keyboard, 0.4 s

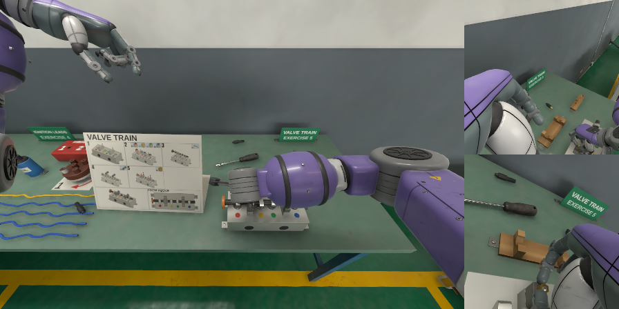R 62 466 313, 2 100 4, 42 -5 90, 3, tips 18 33 106, 22 57 109, 7 45 62, -10 43 56. L -224 87 344, 49 77 -40, -64 0 -77, 25, tips 15 -19 125, 15 -75 125, 6 -43 74, -10 -40 66. Base. Head 0 42. Camera 575, 0 67 74, 100 0 0

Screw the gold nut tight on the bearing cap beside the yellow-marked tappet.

R> a1 w2 q40 z7 thumb -1 -2 0 index -2 7 0 middle 0 -1 7 ring 0 -1 5 L> x1
